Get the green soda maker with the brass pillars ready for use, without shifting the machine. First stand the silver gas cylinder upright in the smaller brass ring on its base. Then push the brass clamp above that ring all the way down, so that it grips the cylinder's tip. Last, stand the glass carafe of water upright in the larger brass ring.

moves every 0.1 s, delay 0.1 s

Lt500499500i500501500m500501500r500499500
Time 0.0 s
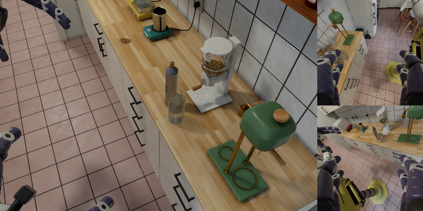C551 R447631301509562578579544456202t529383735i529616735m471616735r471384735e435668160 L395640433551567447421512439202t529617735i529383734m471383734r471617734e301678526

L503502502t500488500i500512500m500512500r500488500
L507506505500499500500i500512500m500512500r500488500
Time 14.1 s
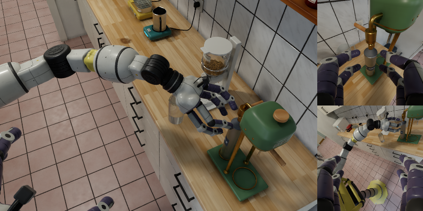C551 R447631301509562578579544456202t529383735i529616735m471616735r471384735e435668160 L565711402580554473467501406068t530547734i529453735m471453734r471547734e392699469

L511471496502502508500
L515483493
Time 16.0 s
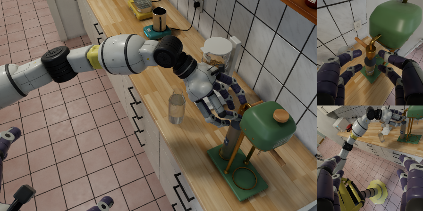C551 R447631301509563578579544456202t529383735i529616735m471616735r471384735e435668160 L571700400574561472464499407051t530538734i529461735m471461734r471539734e400686449

L503499500t500489500i500512500m500512500r500489500
L501500500t500489500i500512500m500512500r500489500
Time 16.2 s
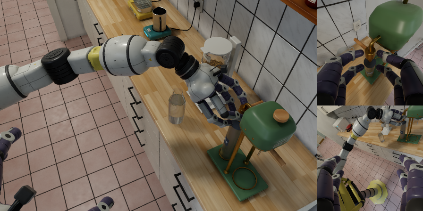C551 R447631301509562578579544456202t529383735i529616735m471616735r471384735e435668160 L573700400574561471464499407040t530532734i529467735m471467735r471534734e401686447

L500502500t500498499i500505498m500504498r500497499
L500506500t500490495i500516493m500512494r500488495
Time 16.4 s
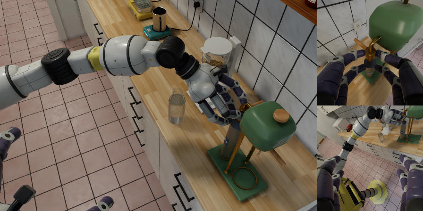C551 R447631301509562578579544456202t529383735i529616735m471616735r471384735e435668160 L573700400574561472465500407031t530528735i529472736m471475735r471526734e401686446

L501510500t500482492i500528487m500522490r500478490
L500512500t500479491i500531486m500524489r500476489
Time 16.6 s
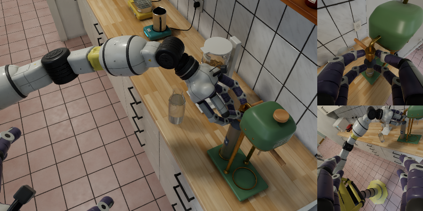C551 R447631301509562578579544456202t529383735i529616735m471616735r471384735e435668160 L573701400574561472465500406030t530528734i529472735m471479732r471523732e401686447

L500514500t499478492i500533487m500517493r500483493
L500517501t499478492m500513495r500487495
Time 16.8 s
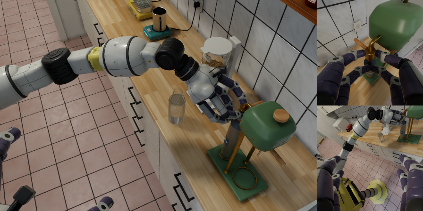C551 R447631301509562578579544456202t529383735i529616735m471616735r471384735e435668160 L573701400575560472465500406028t530527733i529473734m471491727r471511728e401687448

L500515500
L500507501
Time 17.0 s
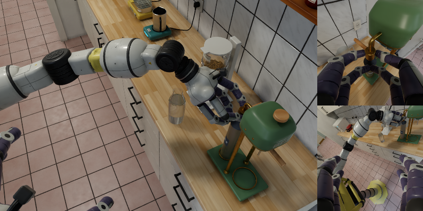C551 R447631301509562578579544456202t529383735i529616735m471616735r471384735e435668160 L573705400574561472465500406028t529527734i529473734m471491728r471511728e401688449

L500502501
L500500501501500501500
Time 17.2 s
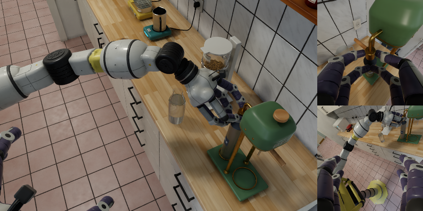C551 R447631301508562578579544456202t529383735i529616735m471616735r471384735e435668160 L573706400574561472465500406028t530527734i529473734m471491728r471511728e401689449

hold
L500500500
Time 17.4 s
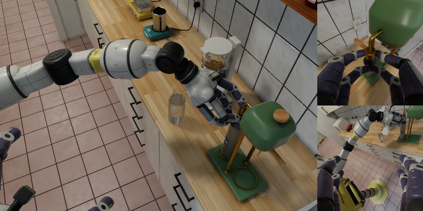C551 R447631301509562578579544456202t529383735i529616735m471616735r471384735e435668160 L573706400574561472465500406028t530527734i529473734m471491728r471511728e401689449

hold
hold
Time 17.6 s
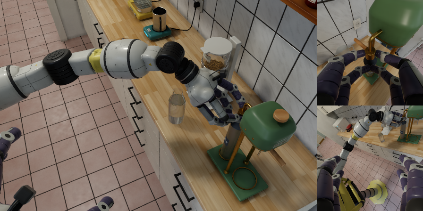C551 R447631301509562578579544456202t529383735i529616735m471616735r471384735e435668160 L573706400574561472465500406028t530527734i529473734m471491728r471511728e401689449

R503505505t500512500i500488500m500488500r500512500 L500500501t500489496i500517494m500506497r500493497
R506510510499499499500 L500499501t500499500i500501500m500501500r500499500
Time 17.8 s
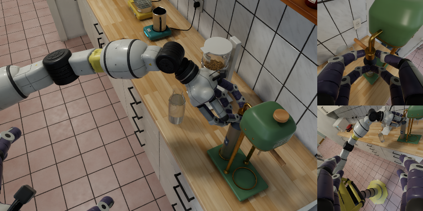C551 R447631301509562578579544456202t529384735i529616735m471616735r471384735e435668160 L573706400574561472465500406028t530527734i529473734m471491728r471511728e401689449

R511518519499499498500t500510500i500489500m500489500r500511500 L499499501t500502500i500498500m500498500r500502500
R514524526498498497500t500506499i500490499m500490499r500510499 L498498501t500504500i500496500m500496500r500504500
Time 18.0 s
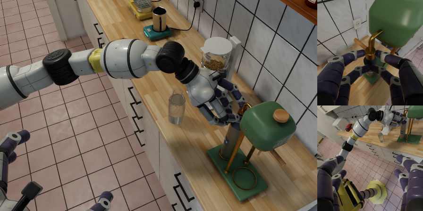C551 R449633304509563577579542457184t529395735i529605735m471605735r471395735e436669161 L573705400574561472465500406031t530528734i529472735m471490729r471512729e401689448

R518531532498498497500t500505500i500489500m500489500r500511500 L493497503t500510500i500490500m500483502r500515502
R521535536498498497500t500506500i500489500m500489500r500511500 L486496506t500516500i500485500m500474504r500524504
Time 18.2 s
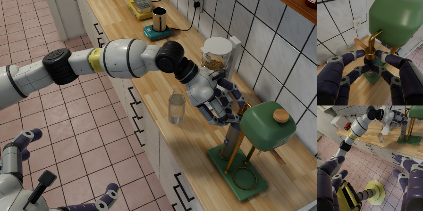C551 R452639310509564576581540457174t529399735i529598735m471598735r471402735e439670163 L572705400574561472465500406036t530531734i529470735m471487729r471515729e401688449

R521536538498498496500t500508500i500488500m500488500r500512500 L475494510t500510500i500489500m500476505r500523505
R521537539498498496500t500508500i500489500m500489500r500511500e514507518 L466490513m500484503r500515503
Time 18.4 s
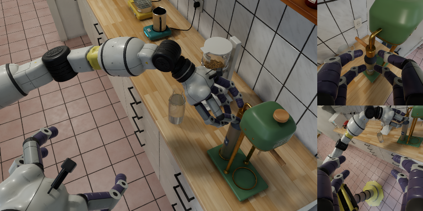C551 R457647317509565575583538458164t529402735i529592735m471592735r471408735e442672167 L569704401574561473466501406057t530542734i529460735m471470732r471530732e399688453

R521537539498498496500t500508500i500489500m500489500r500511500e514507518 L457487515i500499500m500492502r500508502
R521537538499498496500t500508500i500488500m500488500r500512500e514509519 L452487516m500496501
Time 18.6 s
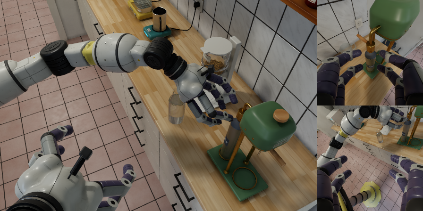C551 R461654326509567574584535459150t529408735i529584735m471584735r471416735e445673171 L561702404575561474466501406061t530543734i529457735m471461734r471539734e394688462

R522537538499498495500t500509500i500489500m500489500r500511500 L449487515499502501500
R522538538500498495500t500509500i500495500m500495500r500505500 L446487515498502501500
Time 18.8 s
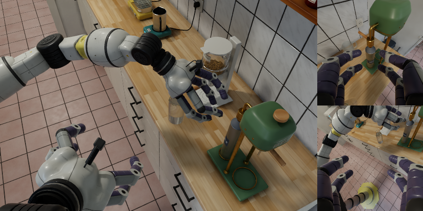C551 R465662333509567573586532460138t529414735i529577735m471577735r471423735e448675176 L551699407576560474467502406061t530543734i529457735m471458734r471542734e388688473

R522537539501499495500t500510500i500497500m500497500r500503500 L445486515m500499500r500501500
R522537538501499495500t500510500 L444486515499502502500
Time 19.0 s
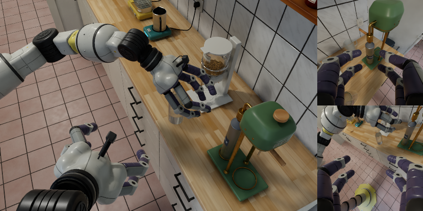C551 R470670341510568573588529462128t529420735i529573735m471573735r471426735e452677181 L540696410576559474467501406061t530543734i529457735m471458734r471542734e381688483

R523538538501499494500t500501500i500494500m500494500r500506500e512514518 L444486514499502501500e463494537
R522537537502499494500t500506500i500483499m500484499r500517499e511515516 L445486514
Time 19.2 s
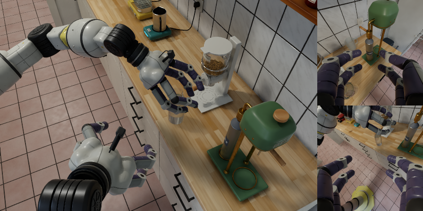C551 R474677350511567573589526463121t529426735i529573735m471573735r471427735e455680185 L528693413577559474467501406061t530543734i529457735m471458734r471542734e373688491

R522536537504499493500t500501500i500497500m500497500r500503500e511519517 L445486514
R522536537504499493500t500503500i500505500m500505500r500495500e511521517 L446486514499502502500
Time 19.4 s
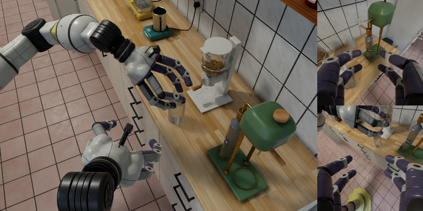C551 R479685357512566574591523464110t529427735i529563734m471563734r471437734e457683190 L517690416577558473467501406061t530543734i529457735m471458734r471542734e364686499

R523539538505499493500e510523516 L445487514
R522537538506499493500e509523515 L445486515499502502500
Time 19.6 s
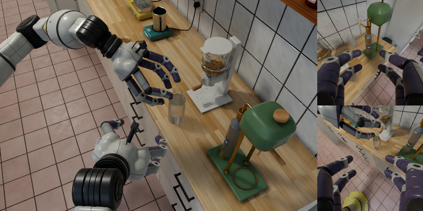C551 R483693365514564576592519466115t529428735i529568735m471569735r471432735e460687194 L506688418578557473466501406061t530543734i529457735m471458734r471543734e356686505

R523538536506500493500i500502500r500498500 L445485514
R524538537507500493500 L445484514499502501500
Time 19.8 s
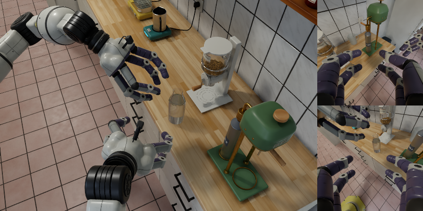C551 R488700373516561578593517468117t529428735i529571735m471571735r471429735e462692198 L494685421578557473466501406061t530543734i529457735m471457734r471543734e348686511

R523538538509499492500 L445487514
R523537537509499492500 L446487514
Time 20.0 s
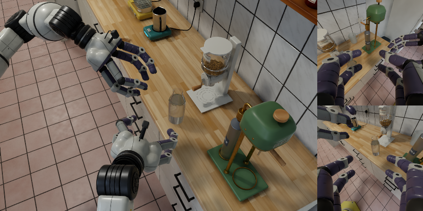C551 R493708381518556581594514469117t529428735i529571735m471571735r471429735e464697202 L483682424578556472466501406061t530543734i529457735m471457734r471543734e339686516

R524537536509500492500e506534515 L446485513500501501500
R524537536510500492500 L446485513
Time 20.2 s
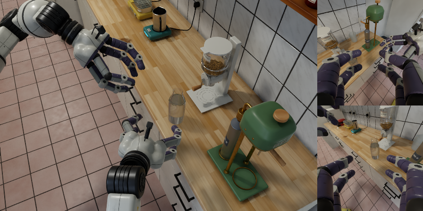C551 R497715389520551584595510471117t529428735i529571735m471571735r471429735e465704206 L471679427578556472466501406061t530543734i529457735m471457734r471543734e330687520

R522539537510500492500e503538517 L451488513
R523539537510500492500e502539520 L458489511499501501500
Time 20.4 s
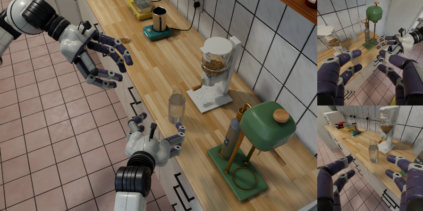C551 R502723397521545587596507473117t529428735i529571735m471571734r471429735e466711210 L460676429579555472466501406061t530543734i529457735m471457734r471543734e322687523

R522536537510500492500e501539522 L470493507
R520539537510501493500e500543526 L478495505
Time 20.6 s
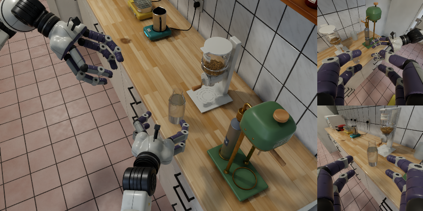C551 R506730405522539590597504474117t529428735i529571735m471571734r471429735e467717214 L452674431579555472466501406061t530543734i529457735m471457734r471543734e314687525

R519536537511501494500 L490497503
R516535536511501495500
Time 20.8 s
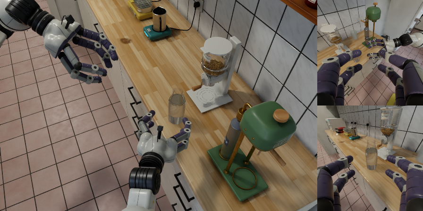C551 R510738413523532592597502475117t529428735i529571735m471571734r471429735e467725220 L448673432579555472466500406061t530543734i529457735m471457734r471543734e310688526

R513531533511501496500
R511529530510502496500
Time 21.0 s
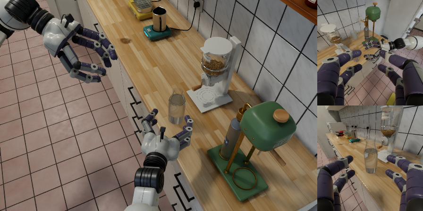C551 R513744421524525594597501476117t529428735i529571735m471571734r471429735e466732226 L448673432578555471465500406061t530543734i529457735m471457734r471543734e309688526

R509522523508502497500
R506514515506502498500
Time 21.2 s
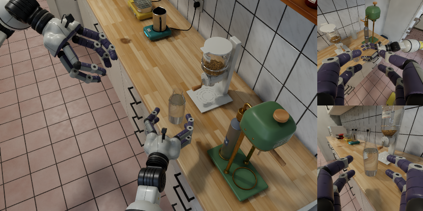C551 R515750427524518595597500475117t529428735i529571735m471571734r471429735e465740232 L448673432578556471465500406061t530543734i529457735m471457734r471543734e310688526

R503507507
R502502502
